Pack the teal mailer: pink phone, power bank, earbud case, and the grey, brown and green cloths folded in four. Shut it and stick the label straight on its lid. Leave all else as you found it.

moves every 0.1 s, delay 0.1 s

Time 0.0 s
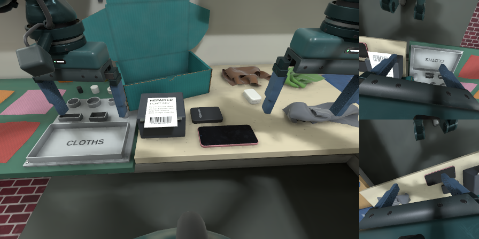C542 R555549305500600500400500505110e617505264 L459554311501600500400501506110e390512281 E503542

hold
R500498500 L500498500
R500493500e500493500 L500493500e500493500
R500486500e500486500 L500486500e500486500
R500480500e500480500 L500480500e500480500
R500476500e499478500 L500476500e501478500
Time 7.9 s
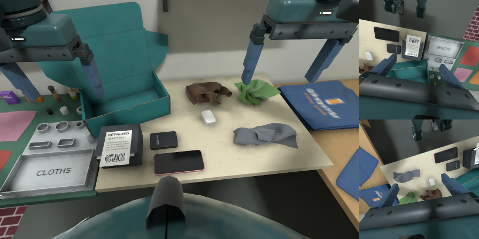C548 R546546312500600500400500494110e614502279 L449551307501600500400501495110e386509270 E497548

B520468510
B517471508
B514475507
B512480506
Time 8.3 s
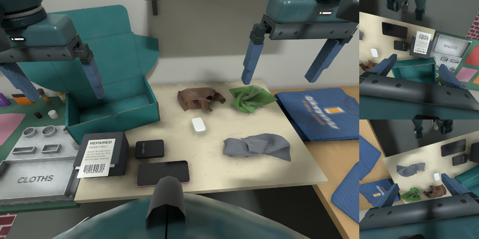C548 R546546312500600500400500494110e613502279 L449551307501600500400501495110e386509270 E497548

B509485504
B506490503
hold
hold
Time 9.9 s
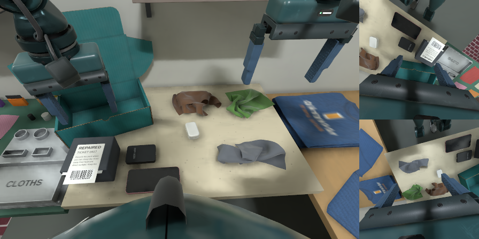C548 R546546312500600500400500494110e612502278 L458564304500600500409500459082e389510276 E497548

L514519495500483500500
L514519496500483500500
L514519496500484500500
L514519496501483500500
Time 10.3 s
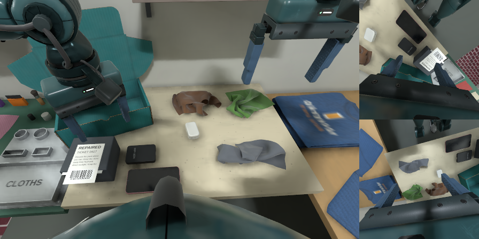C548 R546546312500600500400500494110e612502278 L464572303500600500421500438082e393510280 E497548

L514519495501483500500
L514519495500483500500
L514520495500483499500
L514520496500483499500e514501511
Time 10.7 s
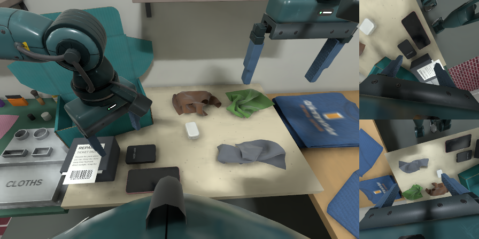C548 R546546312500600500400500494110e612502278 L470580300500600500439500421082e398511285 E497548

L514519496500484500500
L514518496500484500500
L514519495500483500500
L514519496501483500500
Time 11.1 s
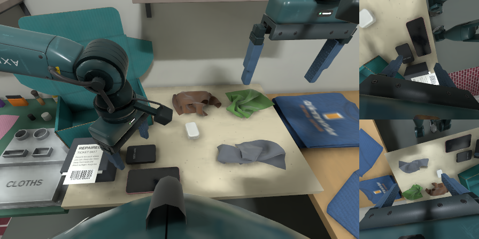C548 R546546312500600500400500494110e612502278 L476588299500600500459500409082e405513290 E497548

L514520496501483500500
L514522496500483500500
L512526496500483500500
L510533498500483499500
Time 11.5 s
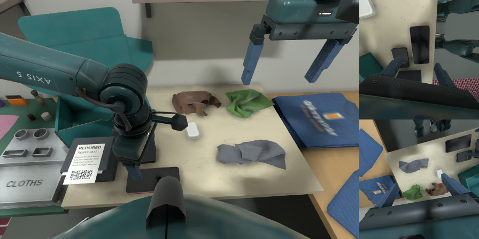C548 R546546312500600500400500494110e612502278 L482597297499600500483500401082e412517295 E497548

L508537499500484499500
L506533499500487500500e514517509
L505525500501490500500
L503514500
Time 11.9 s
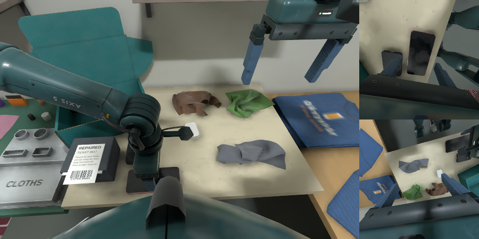C548 R546546312500600500400500494110e612502278 L485611296500600500504500400082e418524299 E497548

hold
L499500500500500500500
hold
hold
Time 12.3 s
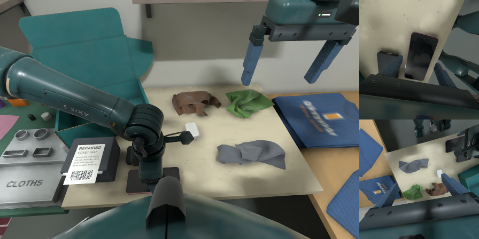C548 R546546312500600500400500494110e612502278 L485614296500600500507500400082e418525299 E497548

hold
L500503500
L500506500
L500510499
L500512499
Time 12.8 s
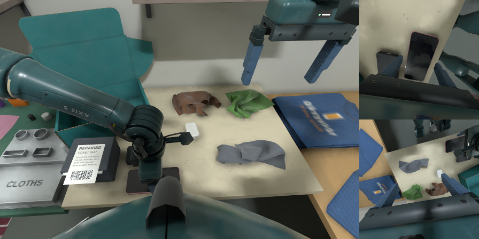C548 R546546312500600500400500494110e612502278 L485615296500600500507500400082e418527299 E497548

L500512499
L500509499
hold
L500501500
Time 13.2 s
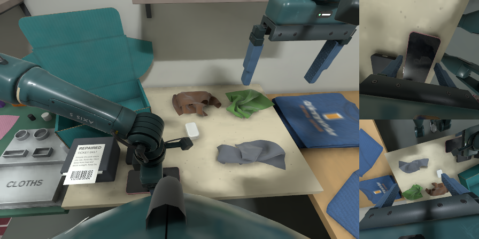C548 R546546312500600500400500494110e612502278 L485619296500600500507500400082e419529300 E497548

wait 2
L500501500
L500502500
L500503500
L500503500
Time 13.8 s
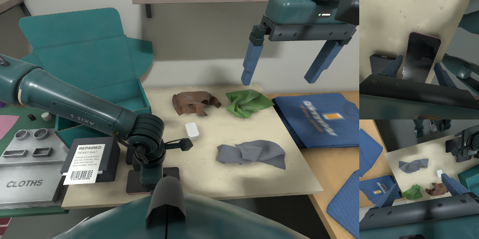C548 R546546312500600500400500494110e612502278 L485620296500600500507500400082e419529300 E497548

L500504500
L500504500
L500504500
L500503500
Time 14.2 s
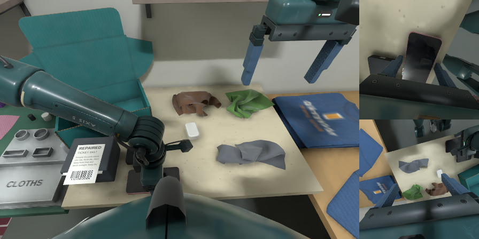C548 R546546312500600500400500494110e612502278 L485621296500600500507500400082e419531300 E497548

L500500500
hold
hold
hold
hold
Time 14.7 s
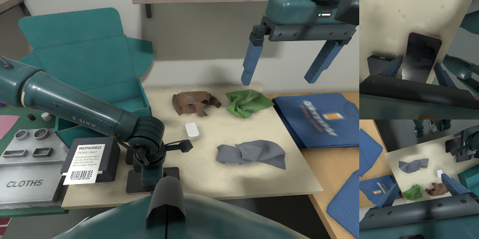C548 R546546312500600500400500494110e612502278 L485621296500600500507500400082e419531300 E497548

hold
L499499500
hold
L500499500
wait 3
L500501500500500500496
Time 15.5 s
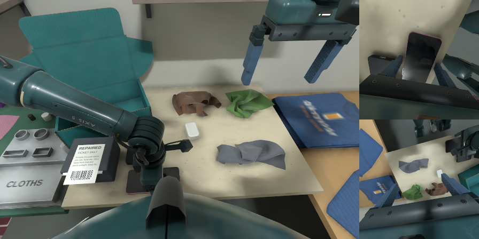C548 R546546312500600500400500494110e612502278 L485621296500600500507500400082e419530300 E497548

L500502500500500500460
L500502500500500500460
L500501500500500500460
L500501500500500500490
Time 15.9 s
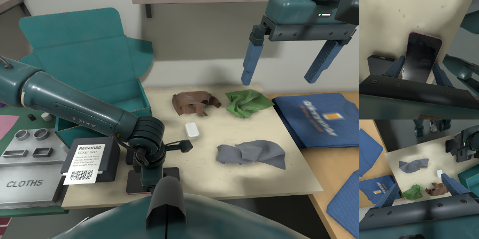C548 R546546312500600500400500494110e612502278 L485621296500600500507500400072e419531300 E497548

L500501500500500500490
L500501500500500500490
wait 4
L500495500
L499488500
L498477503500499500500
L496468506
L493462511500498500500
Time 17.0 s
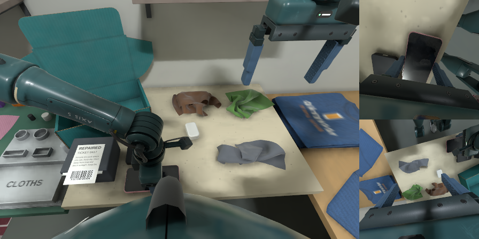C548 R546546312500600500400500494110e612502278 L485615297500600500508500400072e416526299 E497548

L490460514499497500500
L487462516499497500500
L484467518500497500500
L480474521500496500500
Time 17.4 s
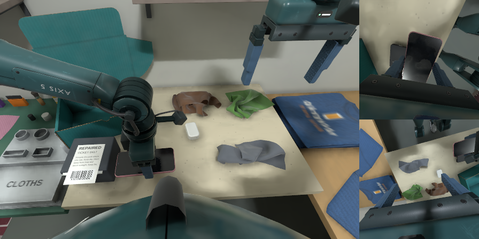C548 R546546312500600500400500494110e612502278 L481601301500600499511499401072e411519295 E497548

L477481524500496500500e482491487
L472489527500496500500e481495487
L469494529500495500500
L467496530500495500500
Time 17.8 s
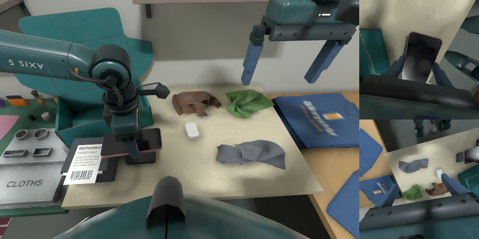C548 R546546312500600500400500494110e612502278 L471593311500600499516499401072e402516289 E497548

L467497531500495500500
L467497531500495501500
L467497531500495501500
L467497530501495500500
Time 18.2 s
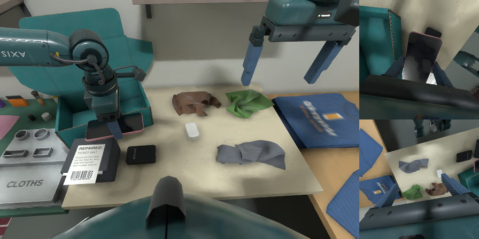C548 R546547312500600500400500494110e612502278 L456591326500600499525499403072e395518285 E497548

L467497530501495500500
L467497531500496500500
L467497531500496500500
L467498530500495501500
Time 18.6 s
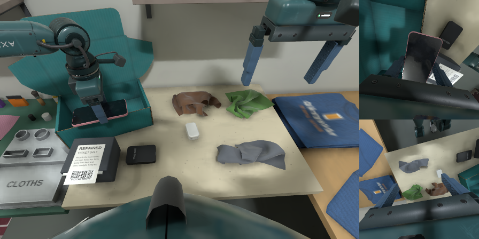C548 R546547312500600500400500494110e612502278 L442590339501600499531499405072e393520283 E497548

L469499529501495501500e504502504
L477506522e505503505
L485512514500498500500
L493516506
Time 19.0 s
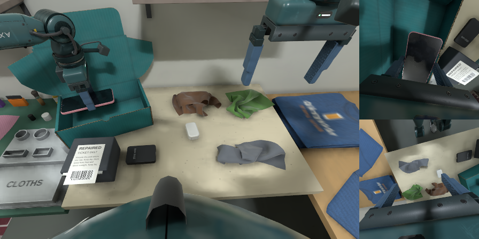C548 R546546312500600500400500494110e612502278 L431592349500600499536499407072e394522285 E497548

L498513502
L500508500
hold
hold
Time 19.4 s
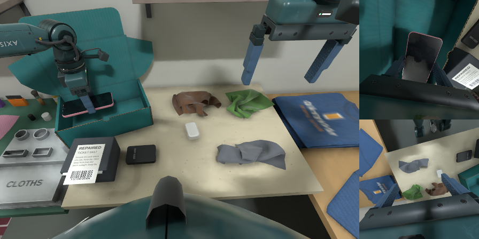C548 R546546312500600500400500494110e612502278 L429596350500600499537499407072e395524286 E497548

hold
L501504500
L501510500
L500518500
L500522500501500500500
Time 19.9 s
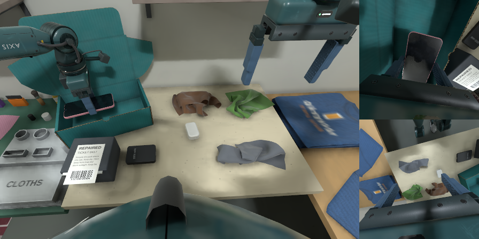C548 R546546312500600500400500494110e612502278 L430599350500600499537499407072e395526286 E497548

L500524500
L500524500
L500525500
L500524500
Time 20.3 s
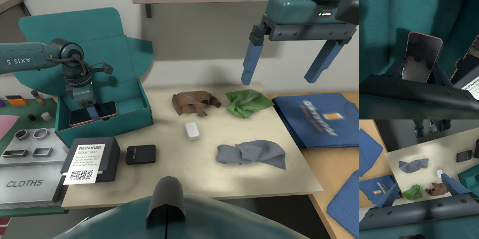C548 R546546312500600500400500494110e612502278 L430609350501600500537500407072e396531288 E497548

L500519500
L501513500
L501507499
L500502500500499501500
